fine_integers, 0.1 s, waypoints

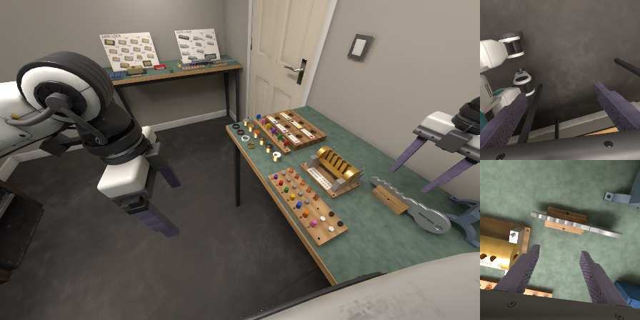R 295 -547 996, 0 0 -100, -97 -24 0, 68. L 366 76 1018, -2 -12 -99, 100 -4 -1, 112. Base. Head -15 45. Camera 150 -21 1343, 68 -18 -71, -26 -97 0
29535,-54739,99629,24736,-19317,-10,6821,36611,7644,101797,22027,21260,-1501,11200,0,0,0,-2625,7866

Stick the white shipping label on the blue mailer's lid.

29449,-54754,99655,24818,-19343,34,6821,36442,7634,101875,22118,21159,-1493,11200,-2621,120,-527,-2544,7851
